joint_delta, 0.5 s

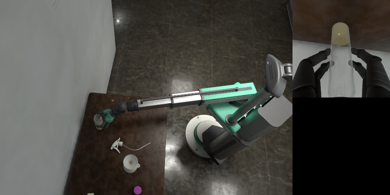R joints -61 189 211 8 -43 -100, 537 941 103, 27 69 -68, -93 37 0, 45, tips 19 -31 146, 18 30 146, -18 26 146, -18 -27 146. Torso joints 689. Camera -42 1083 1667, 30 -31 -90, -62 -79 6

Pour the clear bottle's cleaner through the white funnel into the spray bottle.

R500499499501502500485t500518495i500474492m500478492r500523492 T541
